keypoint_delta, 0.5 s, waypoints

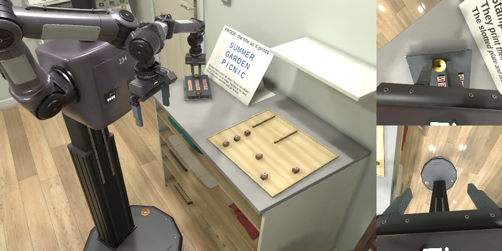R -129 578 811, 0 100 0, -59 0 -81, 110. L 5 950 1681, 0 100 0, 99 0 -15, 27. Base. Camera 1004, -3 62 79, 100 4 0

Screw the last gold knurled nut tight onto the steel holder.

R500500501500500499500500499 L500501501466500475534499528 B500500500
